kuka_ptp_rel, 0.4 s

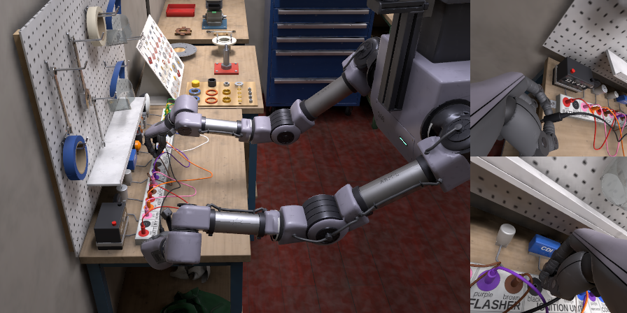R joints 37 15 61 -4 -63 28, 668 -464 69, 6 -1 -100, 84 -53 5, 0, tips 13 42 123, 20 48 124, 5 61 129, -12 44 55, -28 40 50. L joints 48 -9 51 39 -76 37, 673 1 119, -29 -86 -42, -86 5 51, 1, tips 16 -34 108, 22 -56 109, 5 -45 63, -12 -43 56, -28 -40 51. Torso joints 523. Base. Camera 676 949 1000, -16 -81 -56, -98 19 0

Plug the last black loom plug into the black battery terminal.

R: PTP_REL {A1 -0.06, A2 -0.02, A3 -0.10, A4 -0.03, A5 0.15, A6 0.04}
R: SET_thumb({thumb_x 0.2, thumb_y -1.3, thumb_z 0.2})
R: SET_middle({middle_x 0.0, middle_y -0.1, middle_z 1.0})
L: GRIP(0.3)
